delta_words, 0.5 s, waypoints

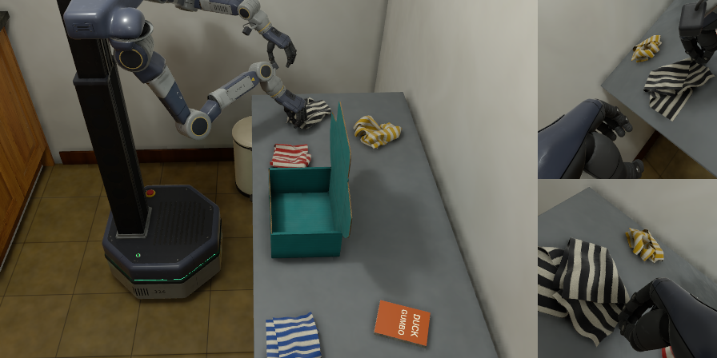R 88 1214 1577, 3 100 -1, 98 -3 -18, 0, tips 16 45 121, 21 55 125, 4 54 124, -13 52 121, -28 55 110. L 41 1130 1834, 9 100 -3, -93 10 35, 43, tips 15 -18 124, 21 -75 125, 4 -76 126, -13 -76 122, -28 -78 109. Base. Camera 2044, 0 69 72, 100 0 0

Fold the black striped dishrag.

R right 1 up 1 near 4 ccw 3t500500502i500494500m500496501r500499500l500499499 L right 6 down 6 near 7 ccw 2 close 1t500500500i500500500m500500500r500500500l500500500 B500500500
